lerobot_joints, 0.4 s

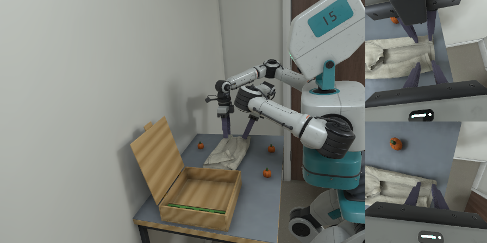R joints 114 30 -112 87 -69 83 51, 506 -157 39, 1 -1 -100, 2 -100 1, 37. L joints 111 -16 -96 85 -93 85 103, 407 -158 41, 42 1 -91, 2 -100 0, 38. Torso joints 195. Base. Camera 120 1075 609, 43 -83 -34, -90 -41 -14
{"right_j1.pos": 114.4, "right_j2.pos": 30.0, "right_j3.pos": -111.5, "right_j4.pos": 87.3, "right_j5.pos": -68.9, "right_j6.pos": 82.8, "right_j7.pos": 50.9, "right_grip.pos": 29, "left_j1.pos": 110.7, "left_j2.pos": -16.2, "left_j3.pos": -96.4, "left_j4.pos": 85.2, "left_j5.pos": -93.4, "left_j6.pos": 85.1, "left_j7.pos": 102.7, "left_grip.pos": 29, "t1.pos": 194.9, "forward.pos": 0.0, "left.pos": 0.0, "turn_left.pos": 0.0}

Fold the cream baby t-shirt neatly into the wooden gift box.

{"right_j1.pos": 114.2, "right_j2.pos": 30.2, "right_j3.pos": -111.5, "right_j4.pos": 87.5, "right_j5.pos": -69.0, "right_j6.pos": 82.5, "right_j7.pos": 50.9, "right_grip.pos": 29, "left_j1.pos": 110.5, "left_j2.pos": -16.3, "left_j3.pos": -96.7, "left_j4.pos": 85.2, "left_j5.pos": -93.6, "left_j6.pos": 84.9, "left_j7.pos": 102.8, "left_grip.pos": 29, "t1.pos": 194.9, "forward.pos": -0.1, "left.pos": 0.1, "turn_left.pos": 0.0}
